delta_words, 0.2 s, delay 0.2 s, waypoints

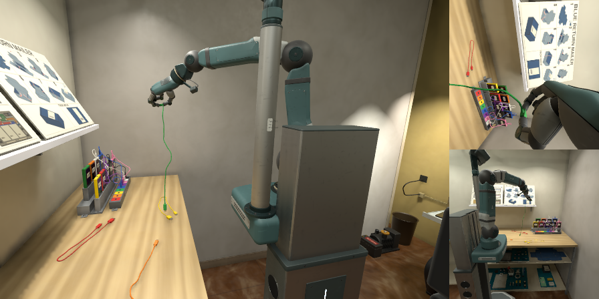R -265 17 930, -24 76 60, -93 0 -37, 4, tips 14 33 107, 20 58 109, 7 45 63. Base. Camera 501, 1 20 98, 100 -3 0

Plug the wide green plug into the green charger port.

R left 1 down 1 away 1 tipaway 0 close 4t502512494i501486491m500500500 B469500499
